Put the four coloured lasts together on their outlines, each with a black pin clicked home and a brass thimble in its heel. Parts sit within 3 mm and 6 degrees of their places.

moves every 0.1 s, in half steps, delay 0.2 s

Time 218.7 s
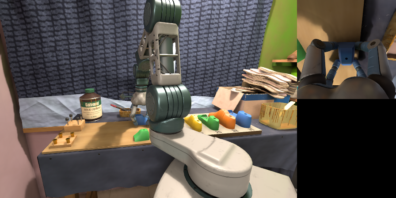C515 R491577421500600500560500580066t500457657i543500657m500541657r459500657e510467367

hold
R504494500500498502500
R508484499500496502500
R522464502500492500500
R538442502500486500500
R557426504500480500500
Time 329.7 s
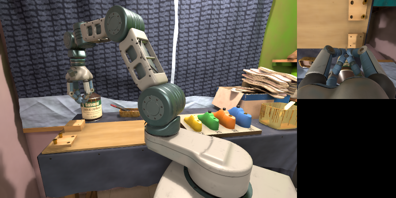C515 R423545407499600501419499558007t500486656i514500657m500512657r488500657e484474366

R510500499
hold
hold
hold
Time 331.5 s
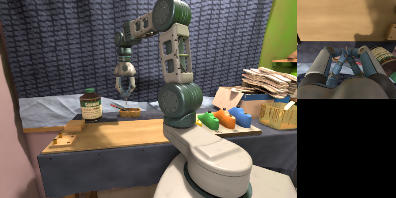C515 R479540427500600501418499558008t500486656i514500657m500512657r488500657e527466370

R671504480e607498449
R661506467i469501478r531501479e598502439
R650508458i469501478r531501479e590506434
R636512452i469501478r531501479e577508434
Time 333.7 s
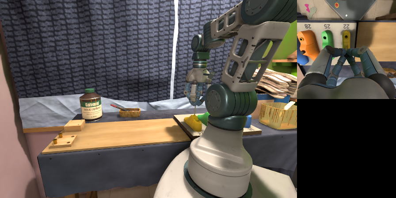C515 R556547406499600499419499558008t500486656i514500657m500512657r488500657e569469336

R500512500i469502478r531502479
R500512500i468502478r531502479
R500512500i468502478r531502479
R500510500i468502478r531502479
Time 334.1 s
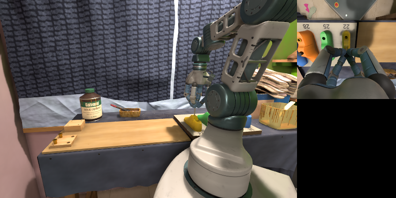C515 R556550406498600499419499558008t500486656i514500657m500512657r488500657e569468337

R500510500i468502478r531502479
R500512500i468502478r531502479
R500512500i468502478r531502479
R500512500i468502478r531502479
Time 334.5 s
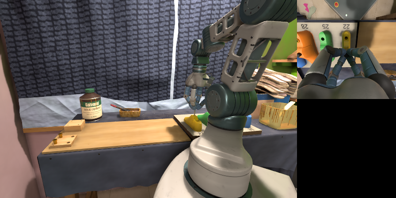C515 R556552406498600499419499558008t500486656i514500657m500512657r488500657e569468338

R500512500t500517490i468502478r531502479
R500514500i469502478m500468476r531502479
R500516500i468502477r531502479
R500514498i468502477r531502479
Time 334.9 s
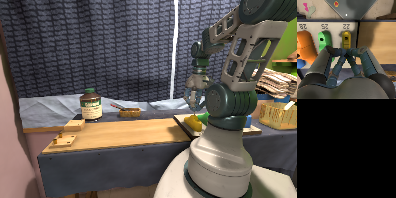C515 R556554406498600499418499558008t500486656i514500657m500512657r488500657e569468338

R500516498i469502478r531502479
R500498500i469502478m500468477r531502479
Ri469502478r531502479
Ri469502478r531502479
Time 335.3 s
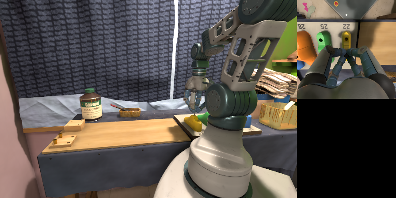C515 R556555406498600500418499558007t500486656i514500657m500512657r488500657e569468338

Ri469502478r531502479
Ri469502478r531502479
Ri469502478r531502479
Rt500511494i480501488m500479487r520501488
Rt500502499i496500498m500496498r503500498
Rt500498500i502500500m500502500r498500500
Rt500496500i504500500m500504500r496500500
Rt500496500i504500500r496500500
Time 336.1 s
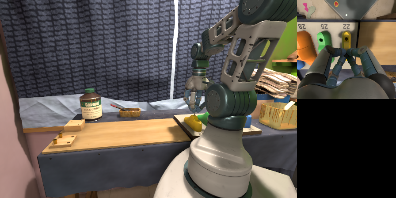C515 R556555406498600499419499558011t500484657i515500657m500514658r486500658e569468338

Rm500503500
Rt500499500m500504500r496500500
Ri501500500
R500498500t500499501i501500500m500503500
R500494500i501500500
R500490500i501500500
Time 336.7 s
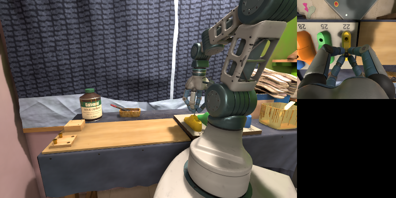C515 R556555406498600499419499558020t500481657i519500657m500519657r480500657e569468338

R498488498
R498488498502500498500
R500488500
R500488500t500503500i498500500m500498500r502500500
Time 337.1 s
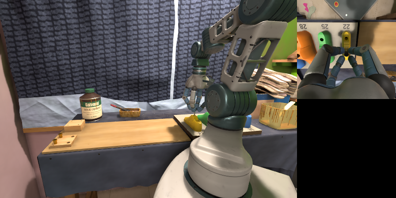C515 R556553406499600500419499558022t500480658i520500657m500520657r480500657e569468337

R500488500t500505500i495500500m500495500r505500500
R500488500t500506500
R500492500t500506500i495500500m500495500r505500500
R500496500t500506500i495500500m500495500r505500500
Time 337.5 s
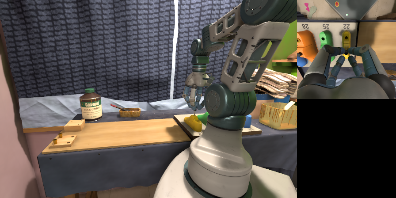C515 R556550406499600500419499558016t500483658i518500657m500518657r482500658e569469336

Rt500506500i495500500m500495500r505500500
Rt500506500i495500500m500495500r505500500
R500504500t500506500i495500500m500495500r506500500
R500508500t500505499i494500500m500494500r507500500
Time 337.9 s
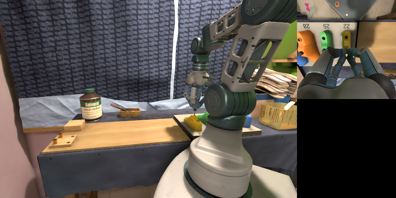C515 R556549406499600500419499558005t500489658i513500658m500513658r487500658e569469336

R500510500i496500499m500497499r504500499
R500512500t500507496i491500496m500492496r509500495
R500514500t500510495i488500494m500488494r513500493
R500516500t500510495
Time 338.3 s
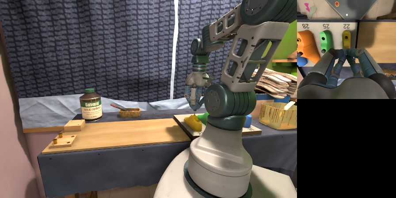C515 R556550406499600500419499558002t500491659i512500660m500511659r488500660e569469337

R500520500i488500494r512500494
R500524500
R500526500
R498522500
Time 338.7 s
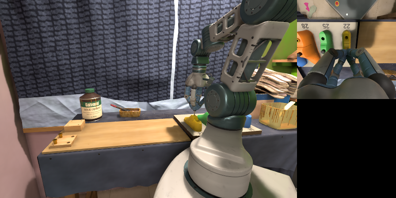C515 R557552406499600500419499558000t500491659i511500659m500510659r489500659e569468337

R498520498
R500520500
R500520500
R500520500
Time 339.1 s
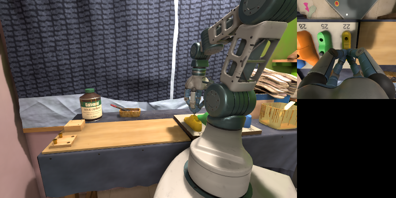C515 R556555406500600500419499558000t500491659i511500659m500510659r489500659e569468338

R500520500
R500518500
R500514500
hold
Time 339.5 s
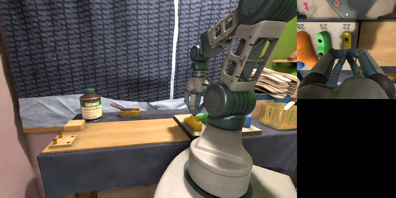C515 R556557406500600500419499558000t500491659i511500659m500510659r489500659e569468339

hold
R498502500t500507497i492500496m500492496r509500496
R494488501t500502499i498500499m500498499r502500499
R480470502t500498500i501500500m500501500r499500500
R464456500t500487499i511500499m500512499r489500499
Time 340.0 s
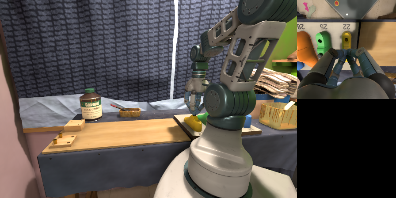C515 R556556406500600500419500558001t500491659i512500659m500511659r488500659e569468338

R438464499t500486499i511500498m500512498r489500498
R415480499t500490498i509500498r491500498
R397492499t500496499i504500499m500505499r496500499
R389498496
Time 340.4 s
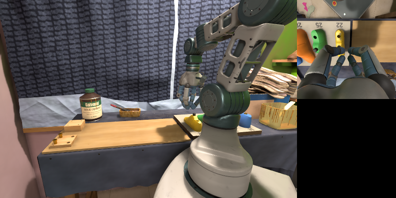C515 R544549406500600500419499558025t500478658i522500658m500521658r478500658e568469339

R385500492
R385502492500500500500
R386500490
R386500488e453488547
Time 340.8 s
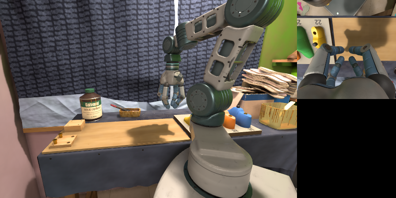C515 R520549404500600500419500558027t500477658i523500658m500523657r477500658e561468347

R386500486
R388502486
R388500484500502502500m500499500
R387500482
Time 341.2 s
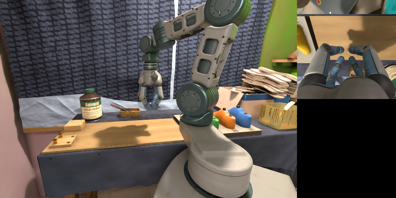C515 R496549402501600500419500558027t500477658i523500658m500523657r477500658e549466357

R387500480
R387500476
R389500475
R391500473
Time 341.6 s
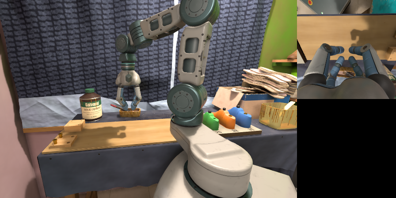C515 R472549397501600500419500559026t500477658i523500658m500522657r477500658e532465362

R390500471
R390500469
R390502469
R390502467
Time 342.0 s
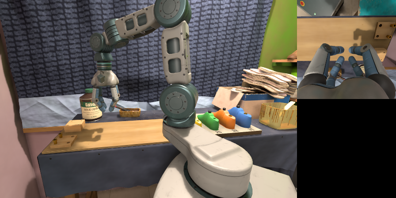C515 R446549390501600500419500559026t500477658i523500658m500522657r477500658e513466364

R392510465
R394522465
R402540466
R412556467
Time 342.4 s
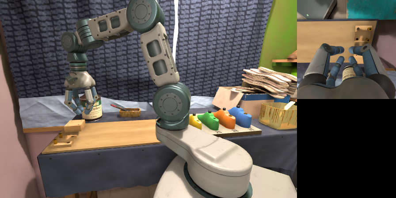C515 R424552383501600500419500559026t500477658i523500658m500522657r477500658e493470364

R429568473
R446574482
R469566489
R485552495
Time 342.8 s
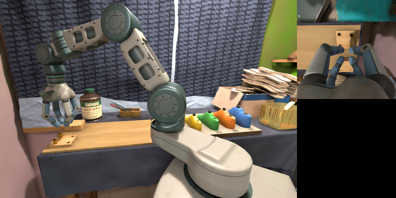C515 R410564378501600500419500559026t500477658i523500658m500522657r477500658e477478362

R496534498
R500520500498502500500
R502510500
R502502502500500500500
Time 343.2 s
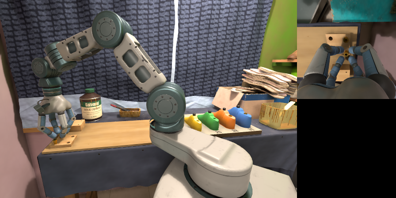C515 R408573377500600500419500559026t500477658i523500658m500522657r477500658e473480362

hold
hold
R500500500
R500502500
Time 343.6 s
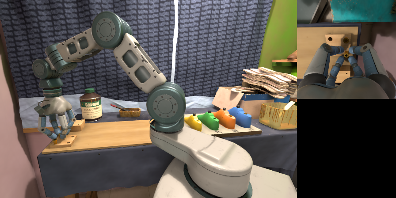C515 R409573378500600500419500559026t500477658i523500658m500522657r477500658e473480363

hold
R502504500t500505500i495500500m500496500r506500500
R502502500
R500500500500500502500t500505500i495500500m500495500
Rt500505500i495500500m500495500r506500500
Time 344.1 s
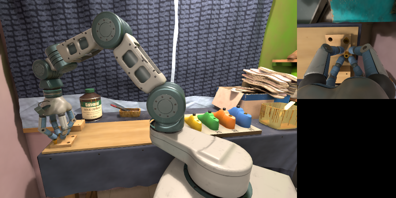C515 R409573378500600500419500559019t500481658i519500658m500519657r482500658e473480363

Rt500505500i495500500m500495500r506500500
Rt500505500i495500500m500495500r506500500
Rt500501499i498500499m500499499r502500499
Rt500505497i492500495m500492496r508500495
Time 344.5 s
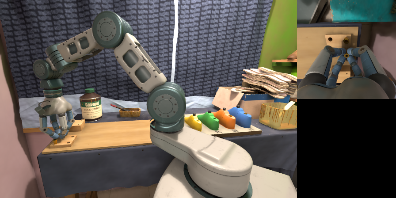C515 R409573378500600500419500559012t500485658i516500658m500516658r485500658e474480363

Rt500509494i485500491m500486492r515500491
Rt500512494i481500489m500482490r519500489
hold
Rt500509495i484500491r516500491
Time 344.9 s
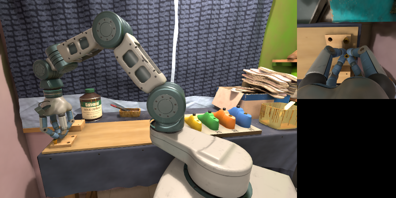C515 R409574377500600500419500559006t500488656i513500656m500513656r488500656e474480363

hold
hold
R502488502
R509470505
R524446514e535484508
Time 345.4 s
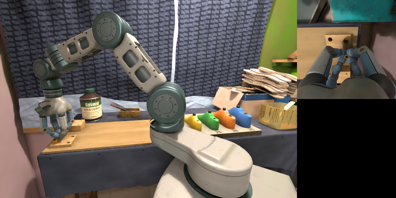C515 R409573377500600500419500559006t500488656i513500656m500513656r488500656e474480363

R541428524
R558422536
R571426541
R585440545
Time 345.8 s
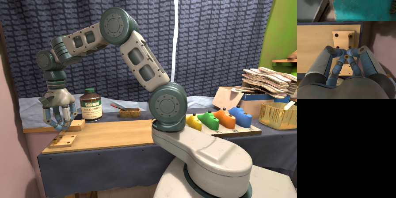C515 R416559382499600500419499559006t500488656i513500656m500513656r488500656e484475364

R594452548
R598468548
R602482548
R605492545
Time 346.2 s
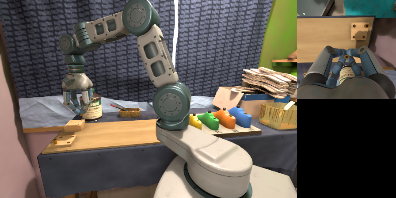C515 R433549391499600500419499559006t500488656i513500656m500513656r488500656e502469366

R607498543
R609500539
R608500535
R610500531
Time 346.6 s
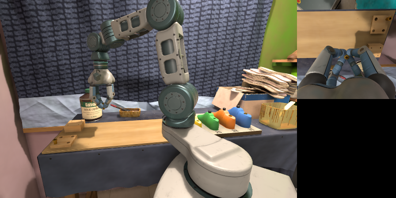C515 R458548401499600500419499559006t500488656i513500656m500513656r488500656e519466366

R610500529
R611498525
R613498520t500508497e575500482
R612500516
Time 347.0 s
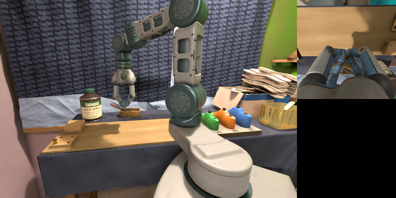C515 R481548407499600500419499559006t500488656i513500656m500513656r488500656e536465363

R614500514
R611500508
R613500506
R615500504
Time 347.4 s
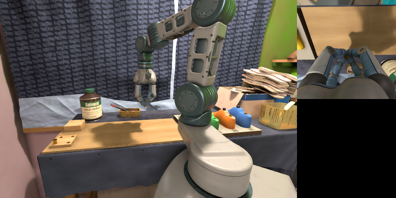C515 R505548410499600500419499559006t500488657i513500656m500512656r488500656e551466357

R615500500
R614500494
R614500492500500496500
R613498488
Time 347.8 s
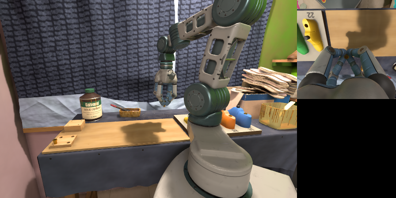C515 R529548410499600500419499559006t500488657i513500656m500512656r488500656e561467347

R613500484
R613500482e528504459
R611504480e524502465
R606514477
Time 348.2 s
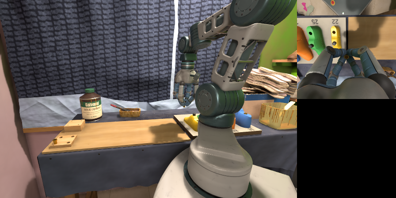C515 R550548407500600500419500559006t500488657i513500656m500512656r488500656e567469338

R598526476t500509495i485500492
R580536479
R561540484
R539532488
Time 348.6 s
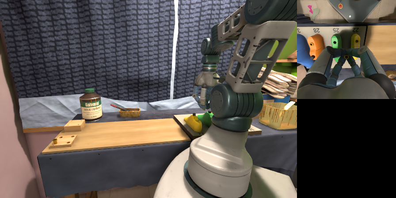C515 R572552403500600500419500559006t500488657i513500656m500512656r488500656e570468333

R521518494
R508508497
hold
hold
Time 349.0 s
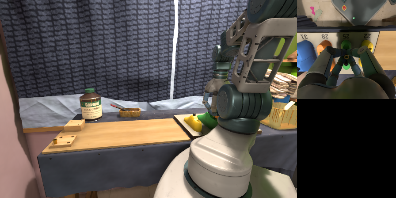C515 R579558400500600500419500559006t500488657i513500656m500512656r488500656e570468333

hold
R500500500
hold
R500502500498500500500
R498506498
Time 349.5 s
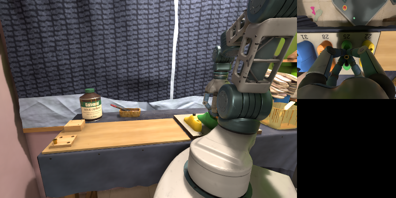C515 R579558400501600500419501559006t500488657i513500656m500512656r488500656e570468333

R498508500498500500500
R500510500
R500510500
R500512500
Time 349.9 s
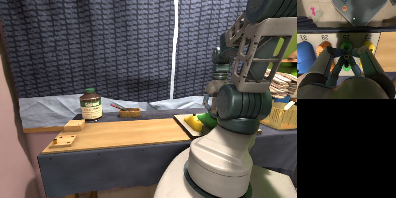C515 R579559400500600498419501559006t500488657i513500656m500512656r488500656e570467335

R500510498
hold
hold
R500500500
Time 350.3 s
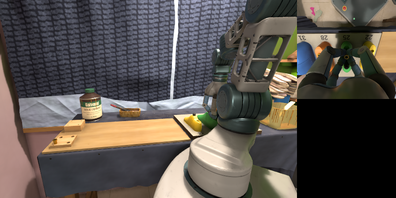C515 R579560400500600499419501559005t500488657i513500656m500512656r488500656e570467335

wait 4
Rt500505497i492500496m500492496r509500496
R500502500t500501500i499500500m500499500r501500500
R500504498t500498500i502500500m500502500r498500500
Rt500496500i504500500m500504500r496500500
Rt500495499i505500499m500505499r495500499
Rt500496500i504500500r496500500
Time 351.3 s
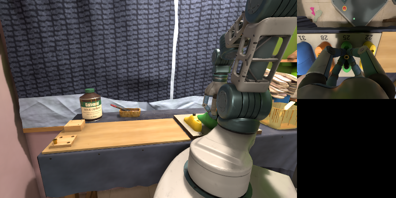C515 R579561400500600499419501559012t500485657i515500657m500515656r486500656e570467335

Ri502500500m500501500r496500500
hold
R500498502r497500501
R500492502
R500488500
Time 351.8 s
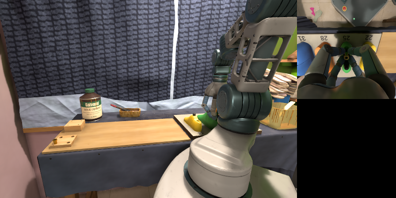C515 R579561400500600499419501559016t500482657i518500656m500517656r482500656e570467335

R500488500t500499500m500501500
R500488500i501500501m500502501r499500501
R500488500t500498501i502500501m500503501
R500488500r499500501
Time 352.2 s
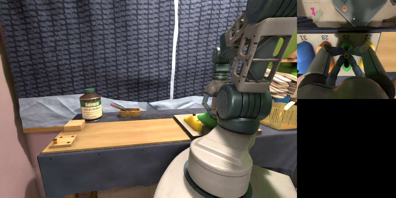C515 R579558400500600499419501559018t500481657i519500657m500518656r481500657e570468334

R500488500m500502501r499500500
R500488500t500505500i496500500m500497501r505500500
R500488500502500500500
R500490500t500505500m500495500r505500500
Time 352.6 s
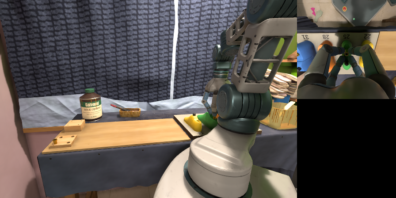C515 R579555400500600499419501559018t500482658i518500657m500519658r482500658e570468333

Rt500505500i495500500m500494500r505500500
R498498500t500505500m500494500r505500500
Rt500505500i496500500m500495500r505500500
R500502500t500505500i495500500m500494500r506500500
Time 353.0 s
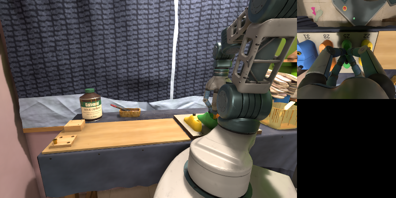C515 R579554400501600500419501559007t500487658i514500657m500513658r487500658e570468332

R500508500t500506499i495500500m500494499r506500499
R500512500t500506499i494500500m500494499r506500499
R500512500t500504498i495500499m500496498r504500498
R500516500t500507496i491500495m500490495r510500495
